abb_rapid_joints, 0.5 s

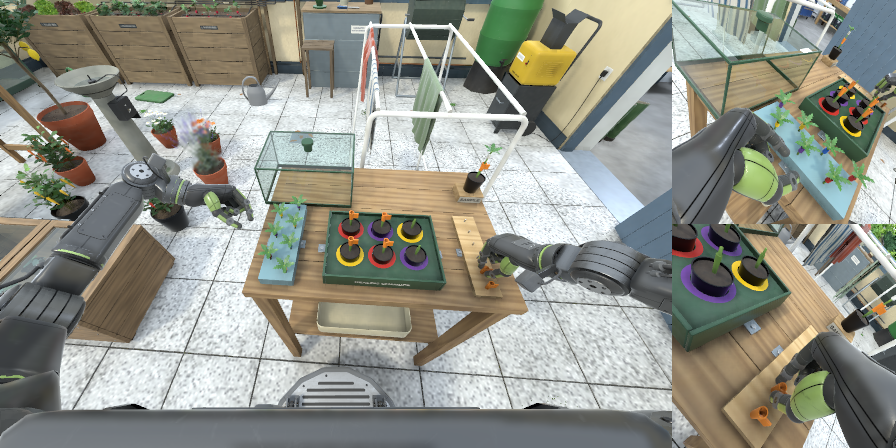R joints 29 95 -58 126 51 -29 37, 371 -356 34, 3 1 -100, 96 28 3, 1, tips 15 34 124, 16 57 126, 6 43 74, -10 40 66, -21 39 60. L joints 42 46 -34 71 114 -83 -5, 474 226 89, -55 -65 -53, -81 57 14, 10, tips 15 -29 124, 16 -64 125, 6 -43 75, -10 -40 66, -21 -39 60. Torso joints 427. Base. Head 0 52. Camera 98 -1 549, 62 0 -78, 0 -100 0
T_ROB_R: MoveAbsJ [29.2,94.8,-58.2,125.6,51.0,-29.4,37.2], vmax, fine, tool0;
T_ROB_R: g_MoveTo 1.0;
T_ROB_R: Set_thumb [15.0,34.3,124.3];
T_ROB_R: Set_index [16.1,57.2,126.5];
T_ROB_R: Set_middle [6.2,43.5,74.0];
T_ROB_R: Set_ring [-10.1,40.2,66.1];
T_ROB_R: Set_little [-21.1,38.8,59.7];
T_ROB_L: MoveAbsJ [42.2,46.3,-34.4,70.6,113.8,-82.7,-5.2], vmax, fine, tool0;
T_ROB_L: g_MoveTo 9.7;
T_ROB_L: Set_thumb [15.3,-28.9,124.0];
T_ROB_L: Set_index [15.6,-63.9,124.9];
T_ROB_L: Set_middle [6.1,-43.4,74.6];
T_ROB_L: Set_ring [-9.8,-40.1,65.9];
T_ROB_L: Set_little [-21.1,-38.6,60.0];
Set_torso [426.9];
Set_base [0.0,0.0,0.0];
Set_head [-0.1,51.5];

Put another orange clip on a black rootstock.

T_ROB_R: MoveAbsJ [29.7,96.0,-57.0,126.5,53.9,-30.1,35.6], vmax, fine, tool0;
T_ROB_R: g_MoveTo 0.0;
T_ROB_R: Set_thumb [16.0,46.6,120.3];
T_ROB_R: Set_index [18.0,43.5,120.8];
T_ROB_R: Set_middle [6.3,43.5,69.8];
T_ROB_R: Set_ring [-10.0,40.1,61.5];
T_ROB_R: Set_little [-20.1,39.4,55.7];
T_ROB_L: MoveAbsJ [42.2,46.4,-34.4,70.7,113.8,-82.6,-5.2], vmax, fine, tool0;
T_ROB_L: g_MoveTo 10.2;
T_ROB_L: Set_thumb [15.2,-29.4,123.9];
T_ROB_L: Set_index [15.4,-64.3,124.9];
T_ROB_L: Set_middle [6.4,-43.6,74.7];
T_ROB_L: Set_ring [-10.1,-40.3,66.5];
T_ROB_L: Set_little [-21.3,-38.7,59.8];
Set_base [0.1,0.0,0.0];
Set_head [0.0,51.5];
